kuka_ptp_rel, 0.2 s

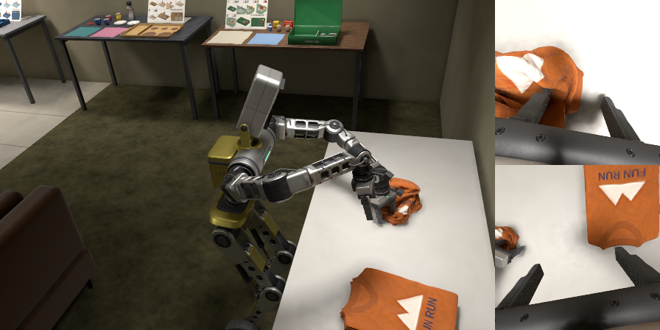R joints 126 34 -113 79 109 -84 40, 543 -201 1115, 25 0 -97, 0 -100 0, 110. L joints 84 19 -109 59 94 -52 3, 608 105 806, 26 -17 -95, -61 -79 -2, 75. Torso joints 383. Base. Camera 573 -1414 2133, -30 77 -57, 95 31 -9

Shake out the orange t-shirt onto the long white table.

R: PTP_REL {A1 0.00, A2 -0.04, A3 0.01, A4 -0.07, A5 0.01, A6 -0.03, A7 -0.02}
L: PTP_REL {A1 -0.36, A2 -0.23, A3 0.16, A4 -0.54, A5 0.22, A6 -0.11, A7 -0.51}
